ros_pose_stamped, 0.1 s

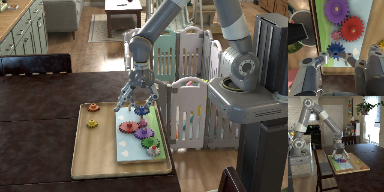R 473 -96 92, 1 0 -100, 98 -21 0, 17, tips 0 -22 175, 30 108 170, 0 18 177, -30 95 176. Base. Camera 816 1259 845, -22 -86 -45, -97 26 -1
pose: {position: {x: 0.4733, y: -0.0959, z: 0.0922}, orientation: {x: 0.779, y: 0.627, z: 0.002, w: 0.001}}
gripper: {position: 0.0167}
thumb: {thumb_x: 0.0000, thumb_y: -0.0222, thumb_z: 0.1751}
index: {index_x: 0.0303, index_y: 0.1080, index_z: 0.1703}
middle: {middle_x: 0.0000, middle_y: 0.0178, middle_z: 0.1773}
ring: {ring_x: -0.0303, ring_y: 0.0946, ring_z: 0.1758}
base: {forward: 0.0000, left: 0.0000, turn_left: 0.000}

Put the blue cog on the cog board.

pose: {position: {x: 0.4736, y: -0.0957, z: 0.0918}, orientation: {x: 0.778, y: 0.628, z: 0.002, w: 0.001}}
gripper: {position: 0.0023}
thumb: {thumb_x: 0.0000, thumb_y: -0.0121, thumb_z: 0.1718}
index: {index_x: 0.0303, index_y: 0.1087, index_z: 0.1700}
middle: {middle_x: 0.0000, middle_y: 0.0019, middle_z: 0.1713}
ring: {ring_x: -0.0303, ring_y: 0.0948, ring_z: 0.1757}
